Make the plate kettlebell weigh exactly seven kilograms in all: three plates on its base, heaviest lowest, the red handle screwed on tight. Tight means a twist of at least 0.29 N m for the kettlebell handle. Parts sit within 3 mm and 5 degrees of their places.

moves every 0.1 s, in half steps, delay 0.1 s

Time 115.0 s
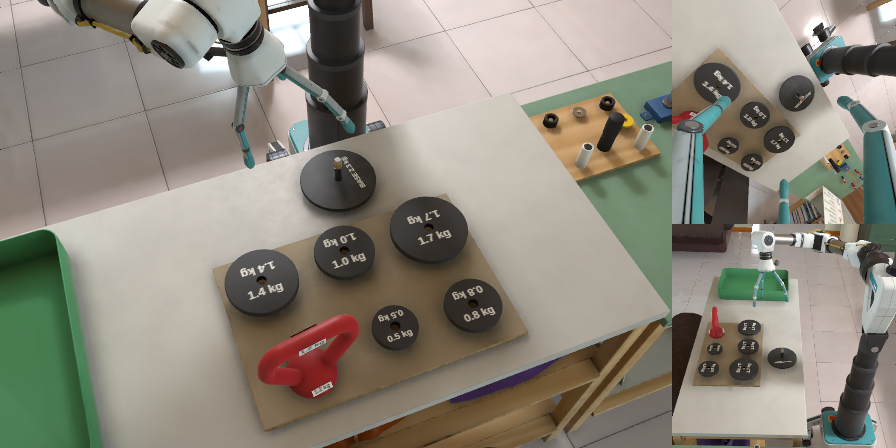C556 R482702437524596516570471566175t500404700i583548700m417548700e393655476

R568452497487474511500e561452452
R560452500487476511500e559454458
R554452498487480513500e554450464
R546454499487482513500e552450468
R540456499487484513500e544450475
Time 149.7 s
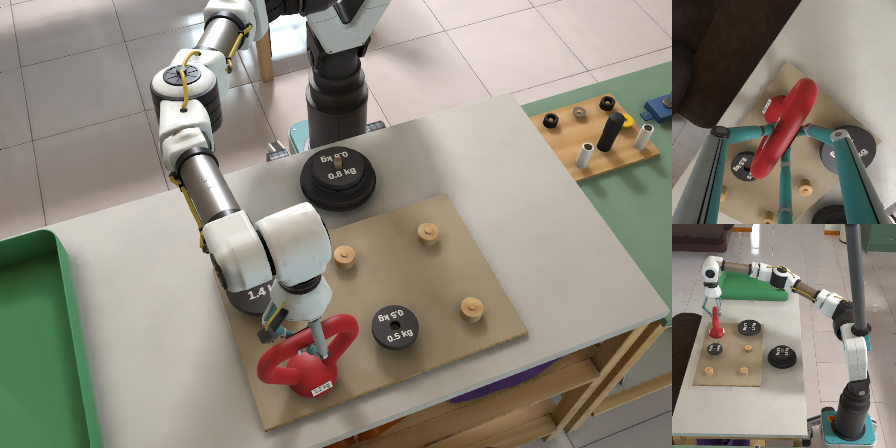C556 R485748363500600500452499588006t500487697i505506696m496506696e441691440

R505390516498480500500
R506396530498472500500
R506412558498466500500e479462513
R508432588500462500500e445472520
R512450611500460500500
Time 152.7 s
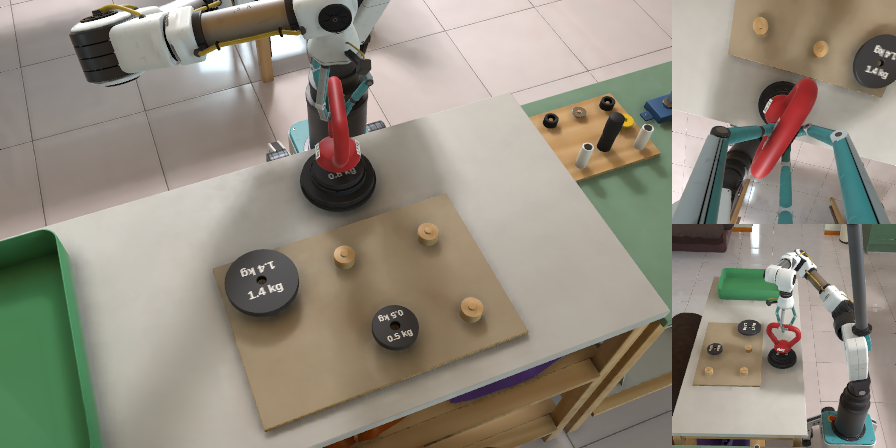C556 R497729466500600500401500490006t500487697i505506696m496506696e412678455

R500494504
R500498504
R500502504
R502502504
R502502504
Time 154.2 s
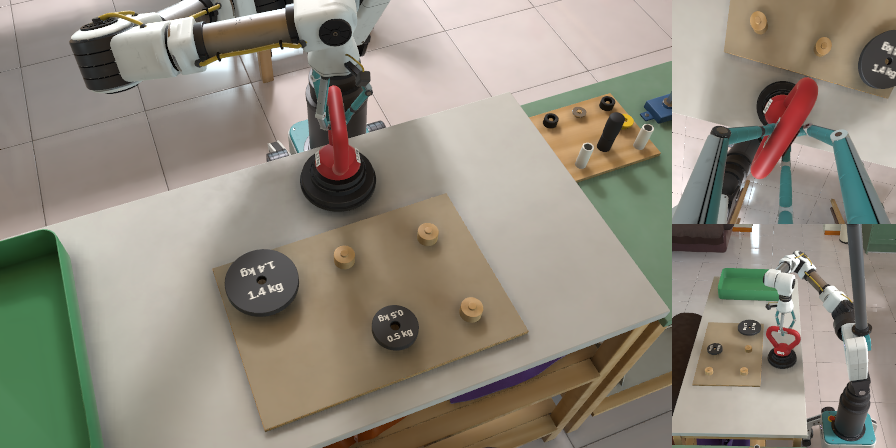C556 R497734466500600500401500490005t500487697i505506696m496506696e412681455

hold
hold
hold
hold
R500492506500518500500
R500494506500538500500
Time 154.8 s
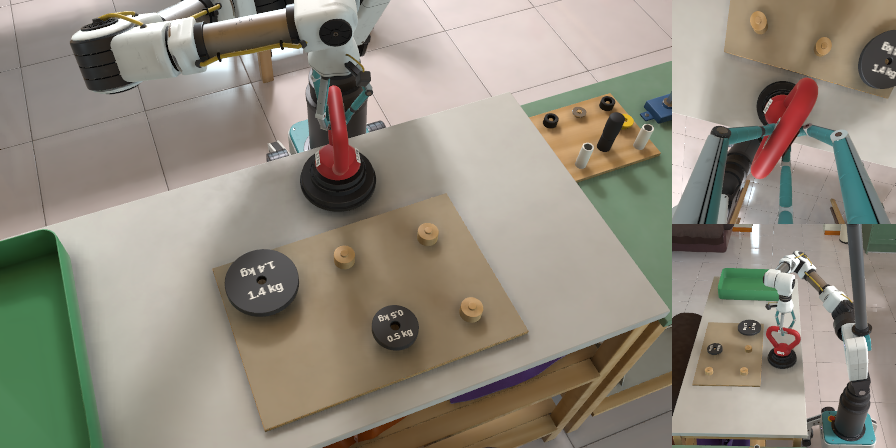C556 R497734466500600500400500490006t500487697i505506696m496506696e412681454

R501494508500568500500
R503494508498592500500e491484513
R503494508498614500500e489480515
R505500508498628500500e489482513
R505500508500638500500t500509497i492493496m505492497e489480515
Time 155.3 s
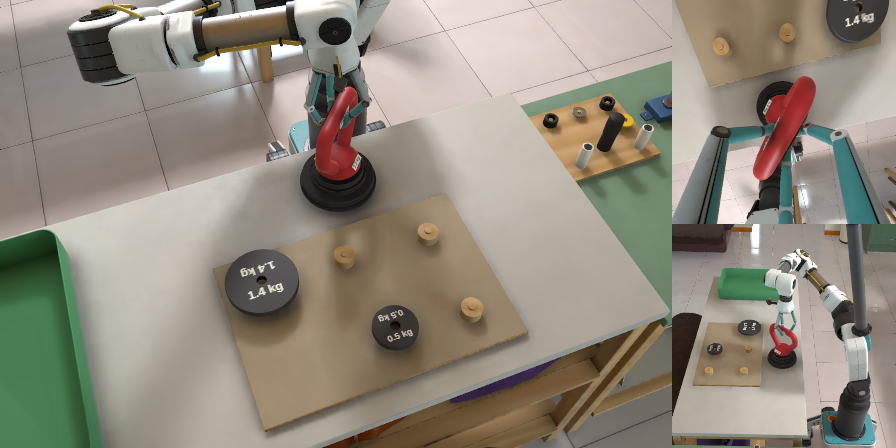C556 R497734467500600500412500547005t500487697i505505696m497507696e411678456

R505500508500642500500t500492501i510504501m488502502e489480515
R505498508500642500500t500481502i522511503m476509504e491474519
R506498506500642500500t500479502i524512504m473511504e493474519
R506496504500638500500t500487501m481509502
R506496504500632500500i505503500m493503500
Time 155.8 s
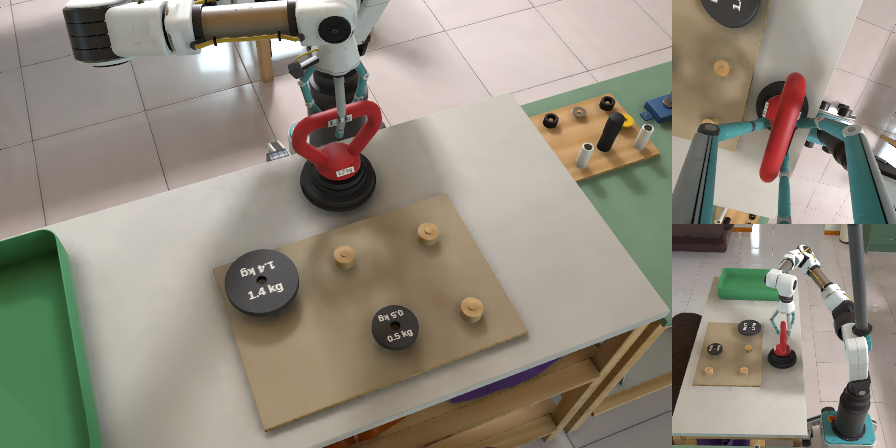C556 R498735468500600500496500600051t500467699i527516700m474517700e410672459

R508496501500614500500t500501500m495499500
R506496502500594500500t500501500
R504496502500568500500m500499500e495488510
R502496502500546500500m502499500
R502496502500526500500
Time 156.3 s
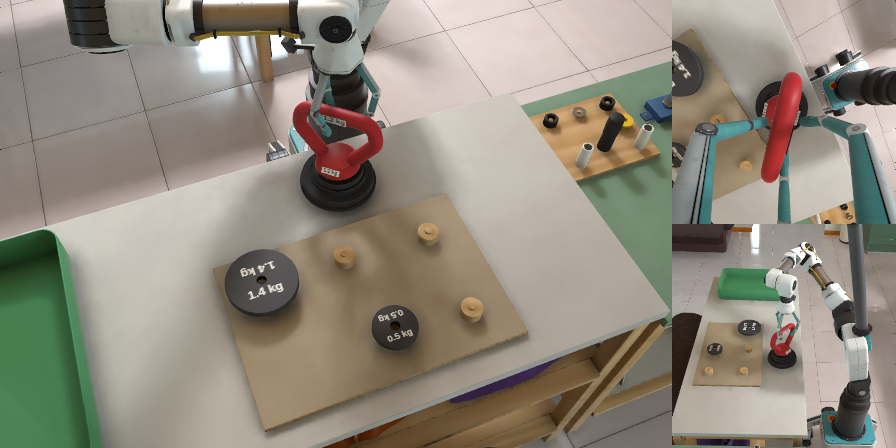C556 R499734467500600500564500577056t500467699i529517699m469518700e411668461

Rm502498500
hold
hold
Rm501497500
hold
hold
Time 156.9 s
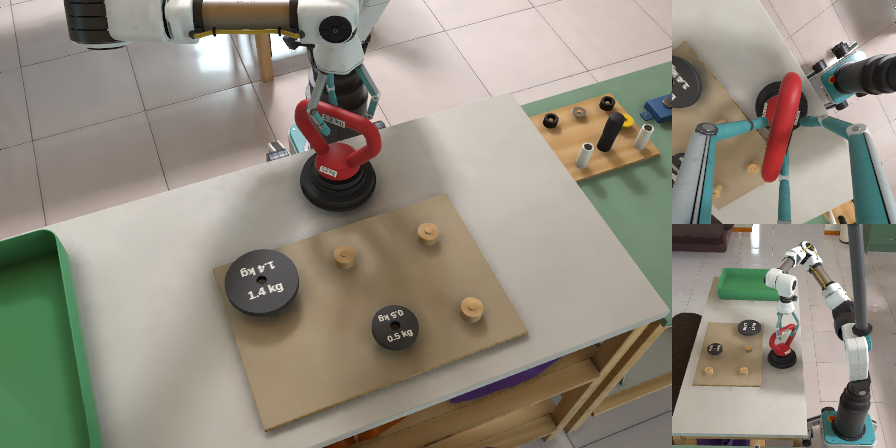C556 R499734467500600500570500572055t500467699i529517699m471518700e411666462

hold
hold
R498498502m502497499
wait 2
R500496502m501497500
hold
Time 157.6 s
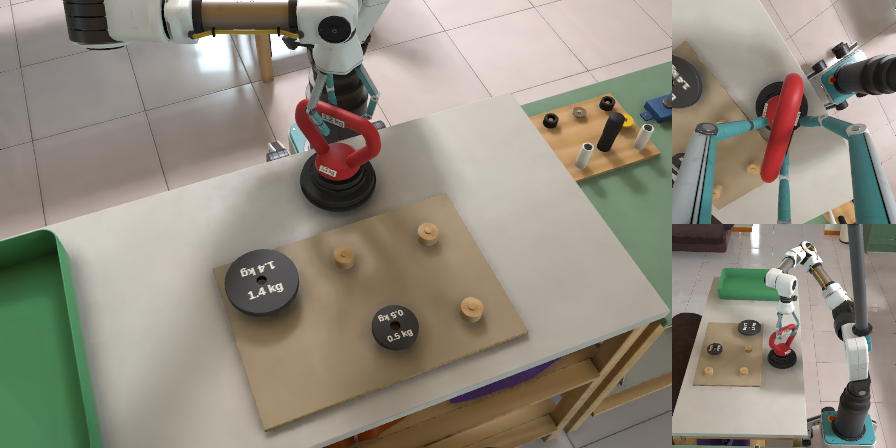C556 R499734467500600500569500572054t500467699i529517699m472517699e410667462

hold
R502482502
R502466502
R502446502m500497500
R498436498t500503500i498499500m503497500
R489444481500496500500t500508500i493496500m508495499
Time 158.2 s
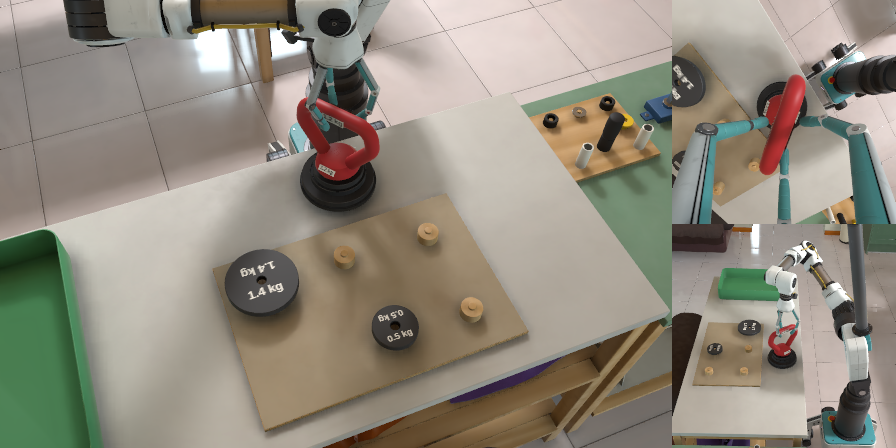C556 R499730467500600500569500572054t500467699i529517699m472517700e411665463

R475460460500490500500t500512500i490494500m511494499
R462482441500482500500t500512500i490494500m511494500
R453500435500476500500t500512500i490494500m510495500e459536509
R447520454498474500500t500505500i491495500m503498500
R441536484498472502500t500504500i496498500m503498500
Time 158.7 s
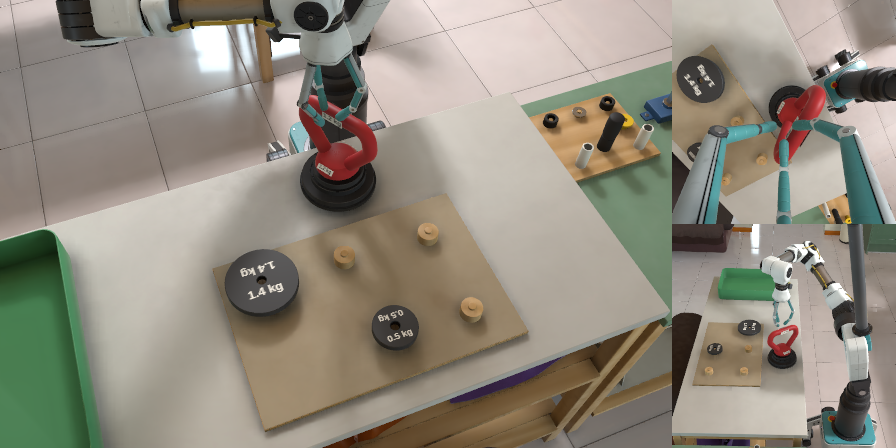C556 R493723458501600501563499578023t500483699i517510699m485508699e406668464

R444538526498472502500t500501500m501499500
R452530563500472500500t500507498i494496497m509495497
R479516598500472500500t500501500i499499500m501499500
R506506620500472500500t500505498i494496498m506497498
R552500619500472502500t500497501i502501502m497502502e545454487
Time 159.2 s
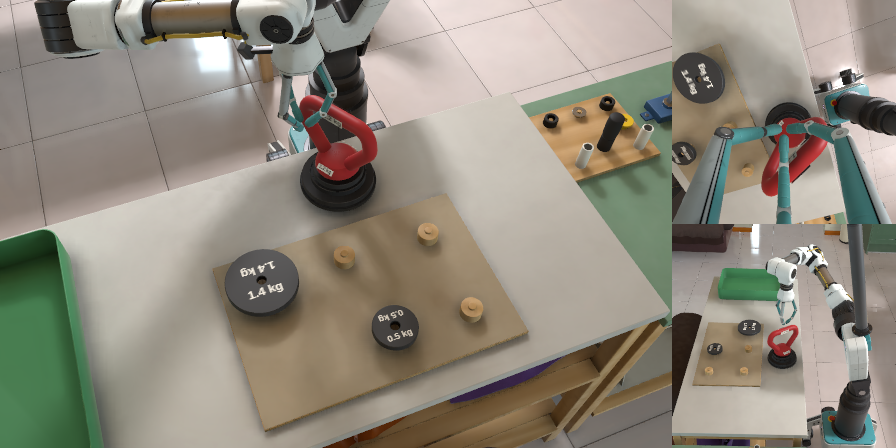C556 R482729464501600500546499589007t500490698i509505698m492504698e396676469

R593498602500472502500t500498501e588430468
R629500563502472502500m494511504e623424453
R643500512502472500500m496506502
R629500451502472500500m499501500
R600500405502472498500
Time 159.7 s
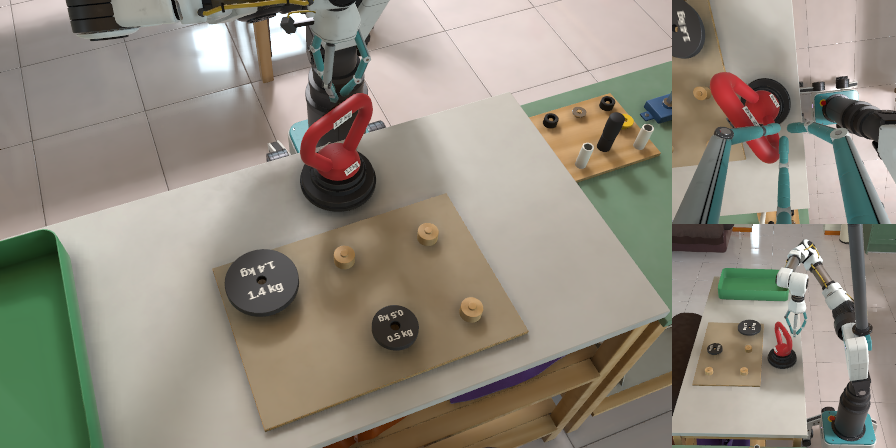C556 R501730481499600500526501596013t500487699i511506699m488507700e415662462

R545500375500472498500
R494500362500472498500t500496501e471544486
R436500380498472498500
R394498413498472498500
R365498467496472500500
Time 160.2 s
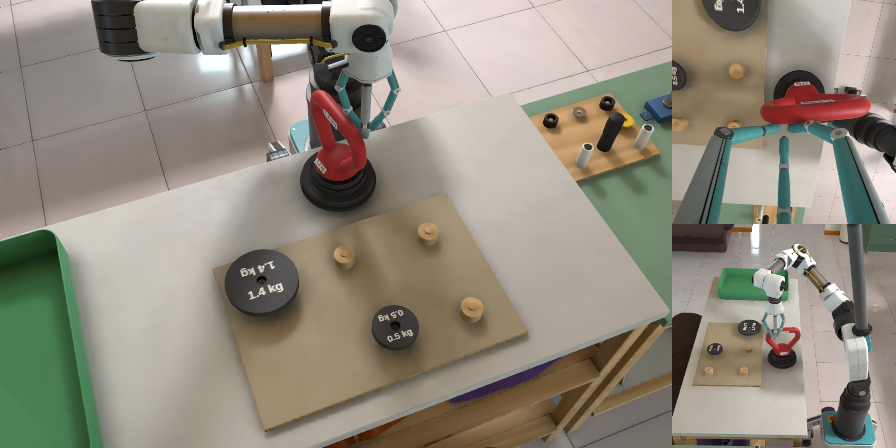C556 R509730456500600501506499600013t500487699i508510699m489507699e421667456

R359500520498472500500i508497502
R385498576498472500500e392546558
R424496618498472500500i501500500e427526549
R482498638500472502500t500501500e476494524
R534500638500472502500
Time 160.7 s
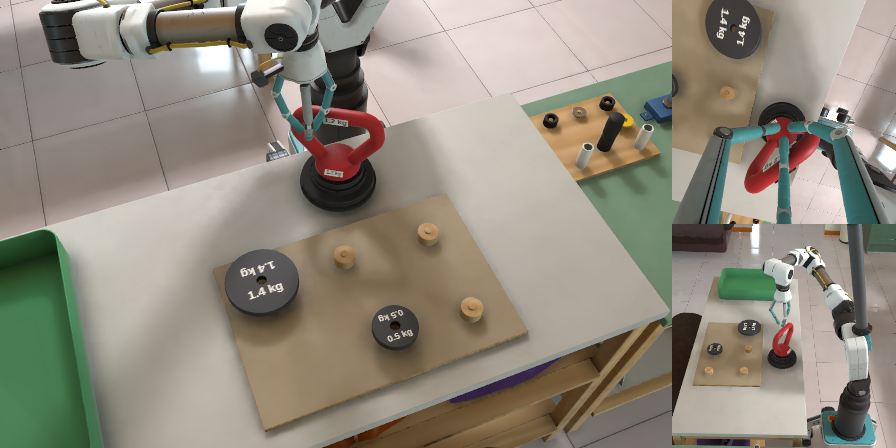C556 R483730461501600500485500599014t500487699i512506700m489506699e397678466

R586502614502476504500m498507502
R622500576500480502500
R639498516502488502500e631440449
R634498465m500499500
R606498410t500496501
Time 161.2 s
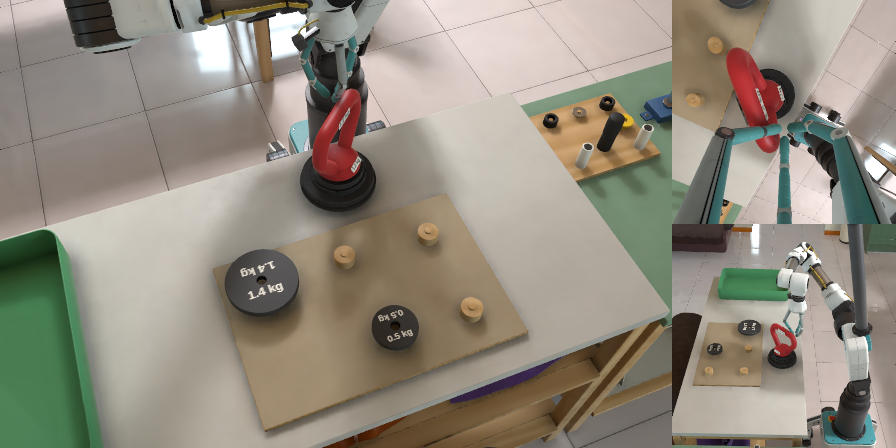C556 R499730481499600499469500595011t500490699i512506700m489507700e415666460

R562500377
R501500366t500499500e475540488
R447500373e430544507
R397500409i501499500
R368500449
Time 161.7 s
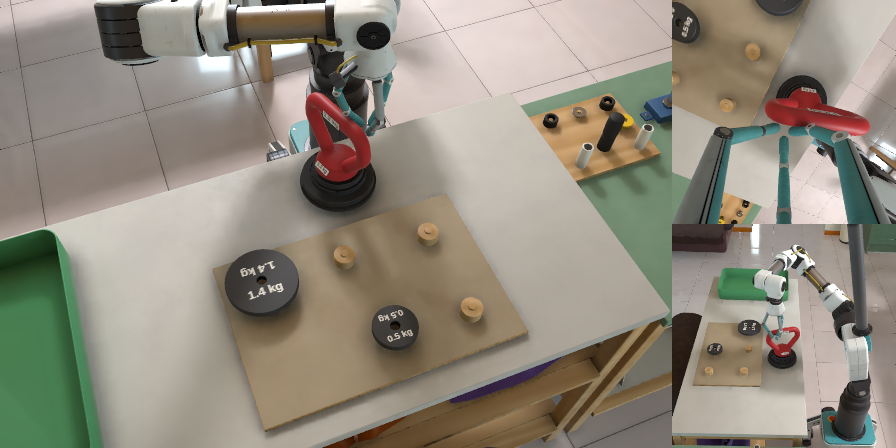C556 R510730458500600501468499595012t500487700i505510698m489506700e422668455

R362500512i505499501
R378496567i501500500
R420498612e417526552
R467498637e460498533
R526498639m499504501e518462503
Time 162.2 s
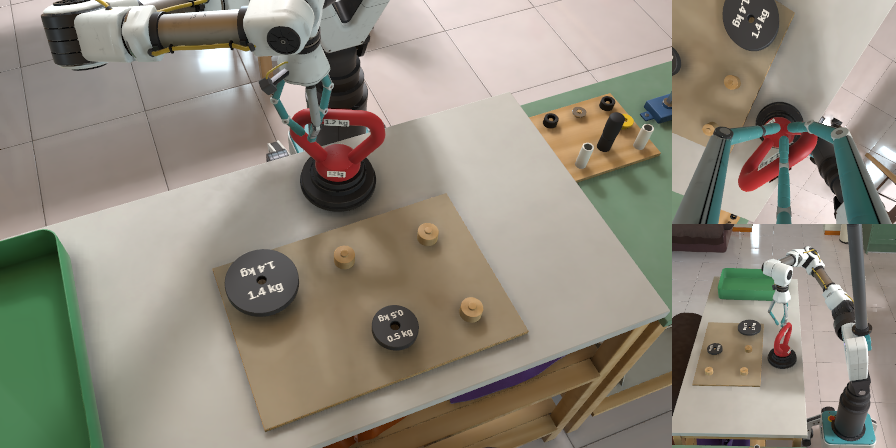C556 R484731460501600500468501595012t500487700i512506699m490502699e398678466

R575500625m497508502e572436475
R618500578
R638500530m500501500
R634500471m500499500
R617498422e590490462
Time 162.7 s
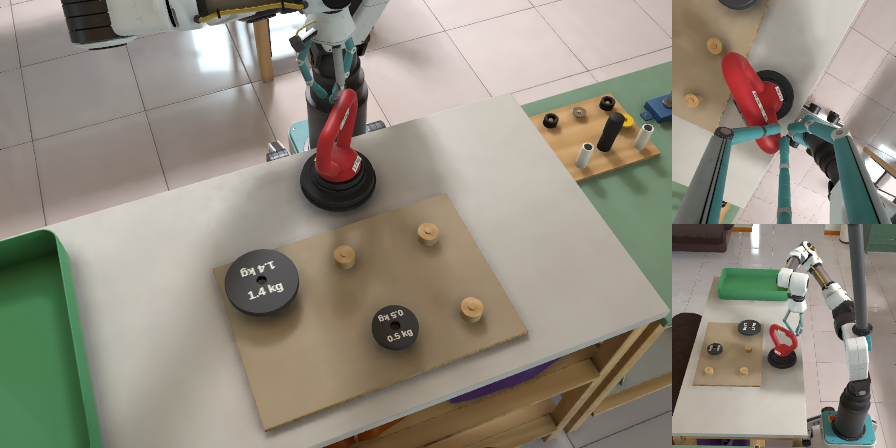C556 R498731481499600499468500595012t500489699i511506699m489507700e414665461

R568500383e536516473
R515500365e489532487
R453500373e436546502
R407500398
R372500445i505496501
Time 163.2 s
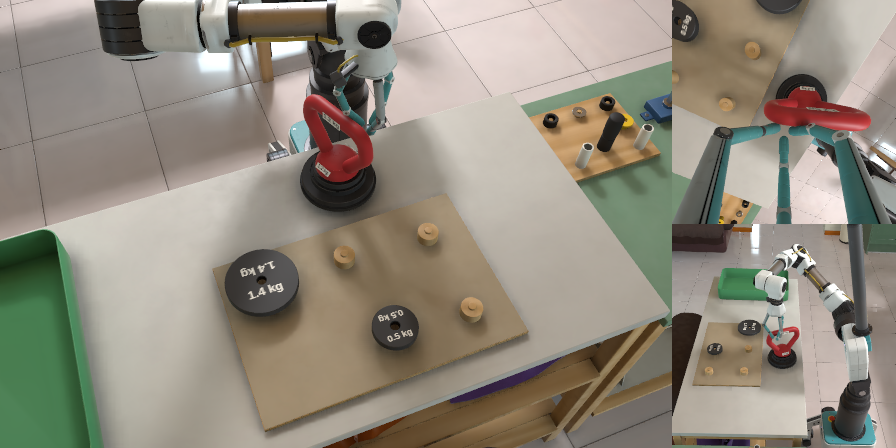C556 R510731459499600501468499595013t500487699i506511698m489506700e422667455

R360500498i506498502
R376498559i502500501
R409498605i501500500e410532556
R463498633i499500500e456502535
R514498641i499500500e507472508
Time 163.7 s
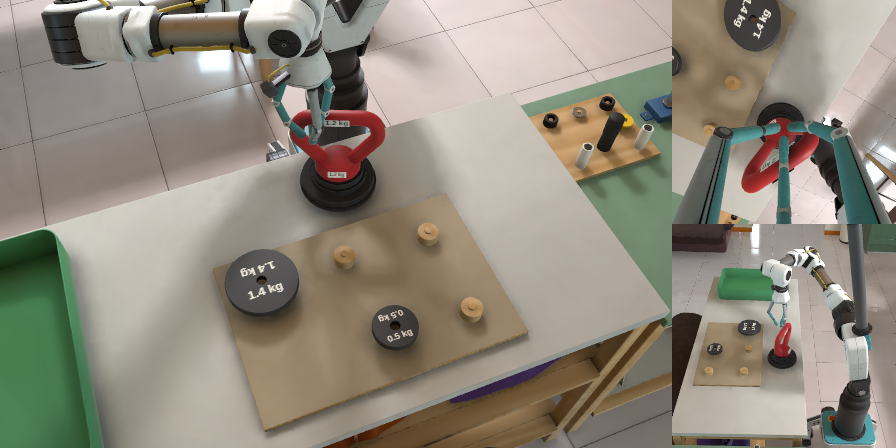C556 R484731459501600500468500595013t500487699i512506700m489504699e398678466

R569500626m497508502e564444475
R611500593e607424458
R635500537m499501500e629432451
R639500486e627456451
R620502436t500498501m500499500e593486459
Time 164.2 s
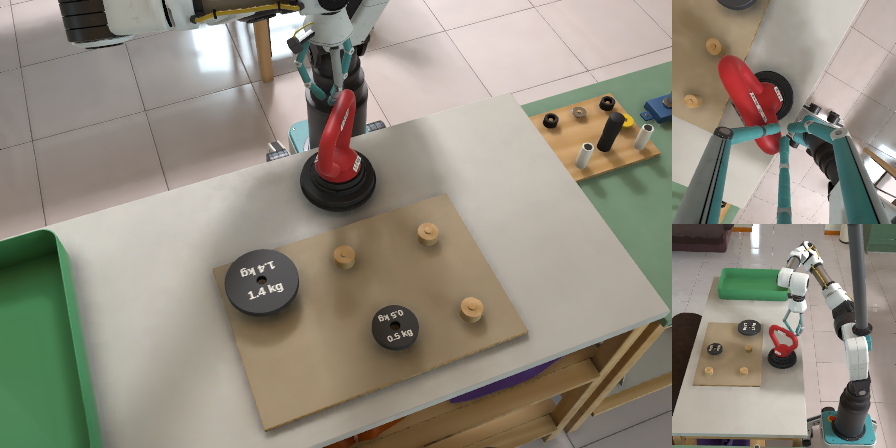C556 R497731481499600499468500595012t500489699i511506700m488507700e412665462

R586504406e554508468
R539502397
R505502401
R482502419
R474502438
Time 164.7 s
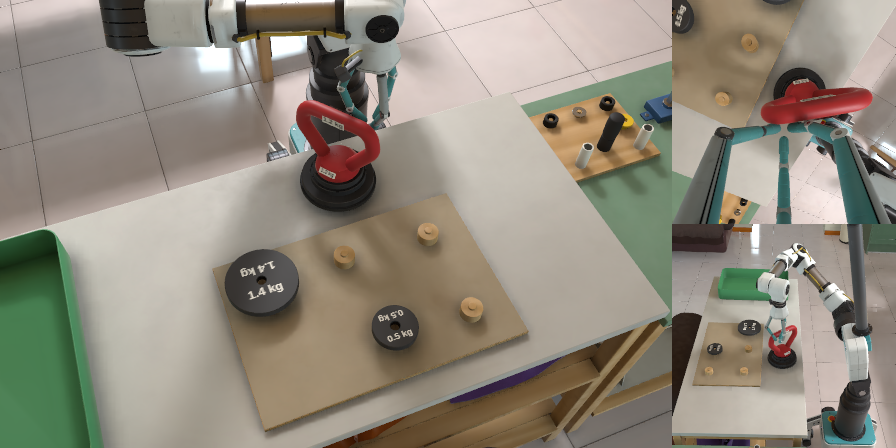C556 R513732463499600501468499595013t500488700i510508700m488506700e425665455

R475502458i504496500
R480500475i503498500
R489496491i501500500
hold
R498498500
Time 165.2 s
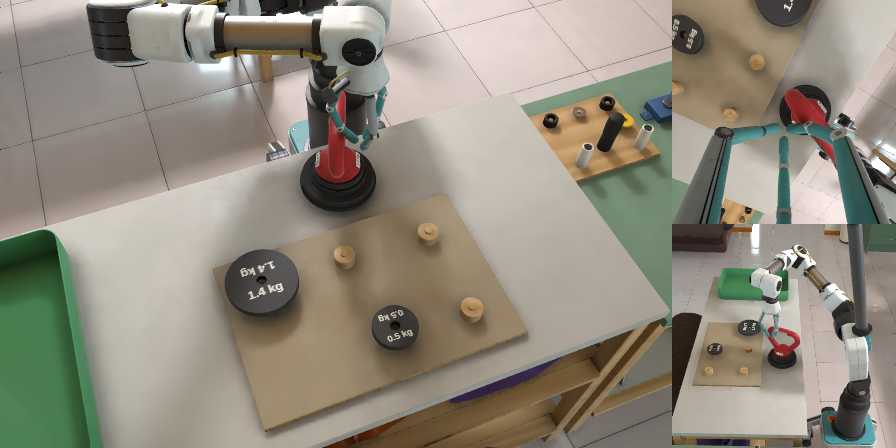C556 R508732454500600501468499595011t500487700i509505699m488506700e420669455

Ri504501501
Ri505501502
Ri506501502
R494498498500504500500
R485500493500514500500i507501502
R475500488500524500500
R469500486500530500500i510501502
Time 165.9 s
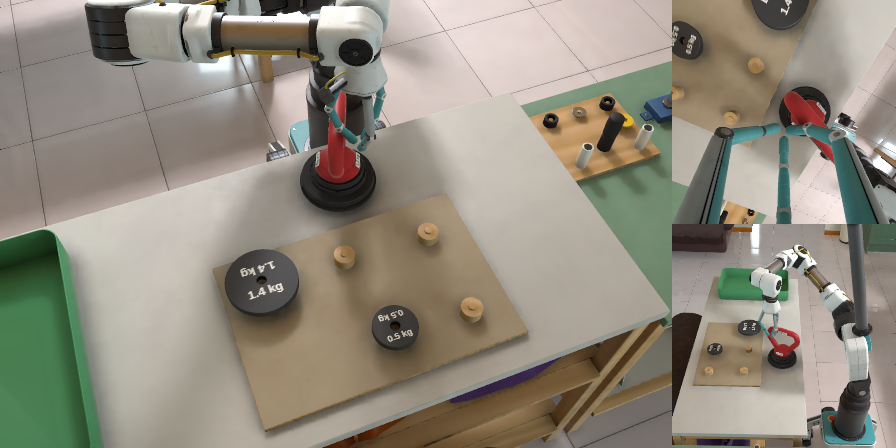C556 R507732453500600500473500596010t500487700i505506699m488506700e419669456

R465500488500530500500i514502503
R463502491500530500500i518502504e465506516
R464502495500526500500i522503505
R468504498500522500500i526503507
R474504500500514500500i529504507
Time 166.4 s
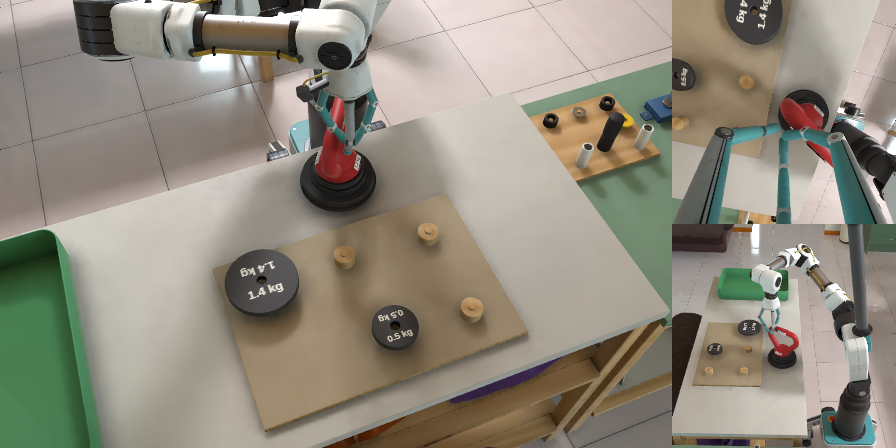C556 R502732450500600500494500600008t500487700i497504695m488506700e414669459

Ri533505508
Ri537506508
Ri540506509
R488506501498500500500i542507509
Ri544507509
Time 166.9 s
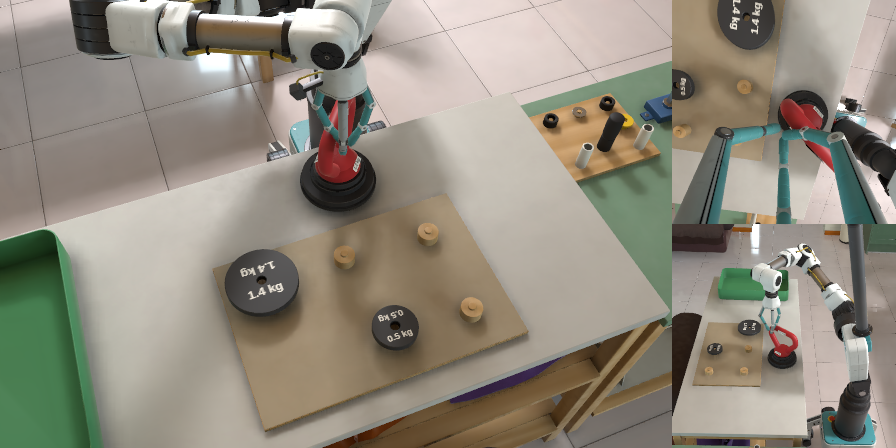C556 R500731450500600501499499600008t500487700i499504695m488507700e411670460

Ri546507508
R490506503i547507508
R502498506i547507507
R517484509t500498500i549509506m499501500
R525458510t500492500i547513502m494504500
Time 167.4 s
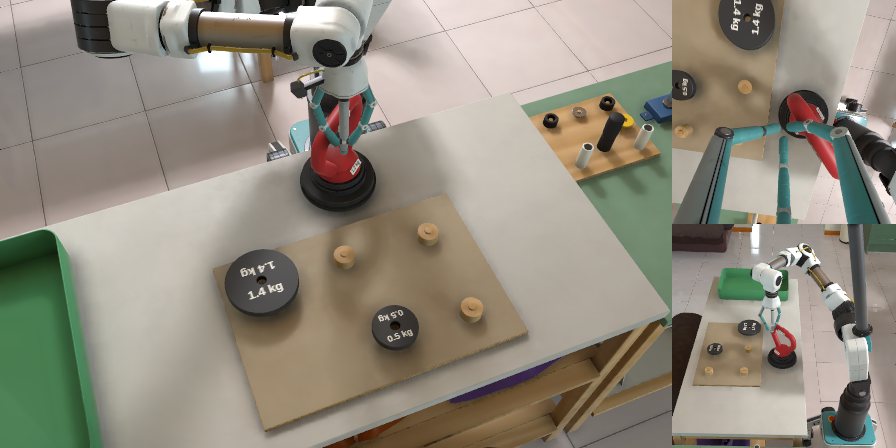C556 R501731450500600500499500600018t500487700i519503701m488506700e412669460

R524430506t500487500i539518499m489506500
R517416489t500484500i534522497m486508500
R511422461t500484500i520519496m485509500
R509440425t500485500i485505499m486508500e524486496
R505454401i473498501e526492492
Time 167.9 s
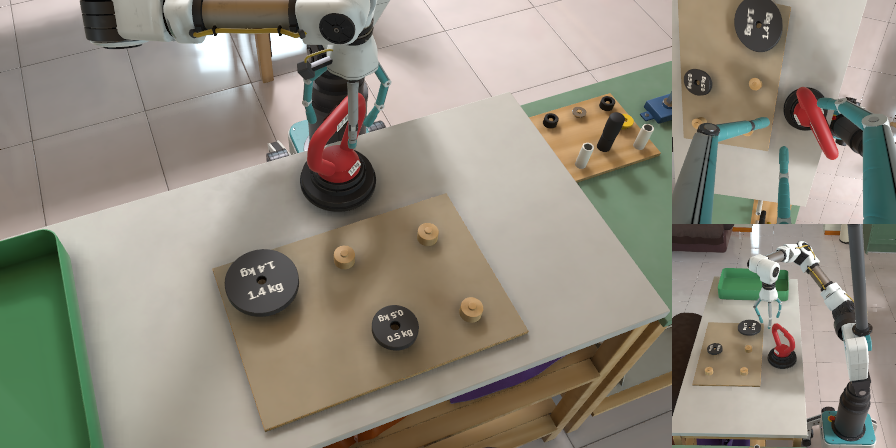C556 R504717446500600500499500600081t500465700i567526699m470517700e418664459

R503466394500500500500i474495501
R503476396i487496500
R502486414
R504490436i498499500
R502494466
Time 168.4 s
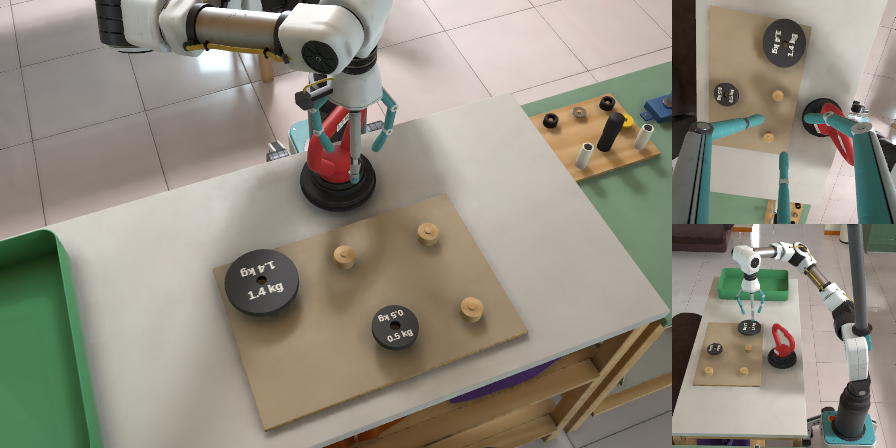C556 R505712425500600501499499600071t500459700i537521700m464520700e424663457

R501496486
hold
hold
hold
hold
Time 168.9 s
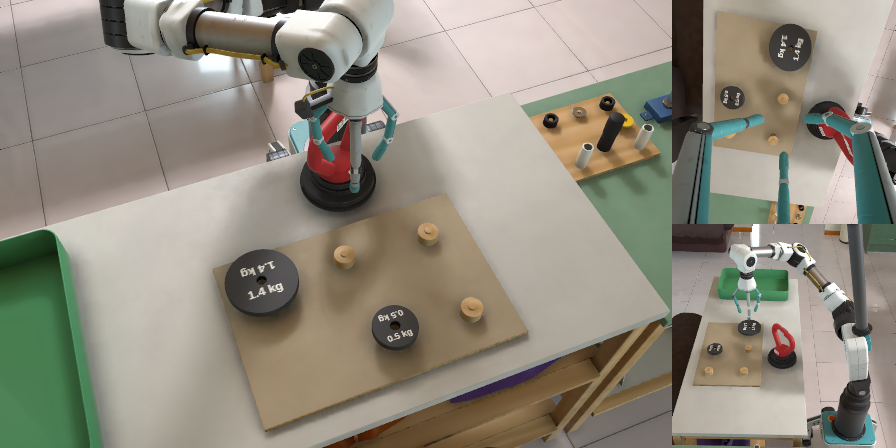C556 R505711421500600500499500600070t500459700i536521700m464520700e426663456

hold
hold
hold
hold
hold
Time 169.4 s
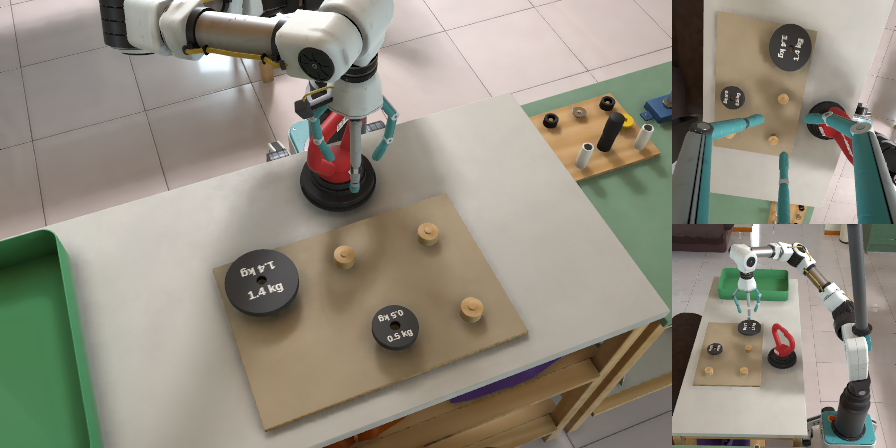C556 R505711421500600500499500600070t500459700i536521700m464520700e426663456

done
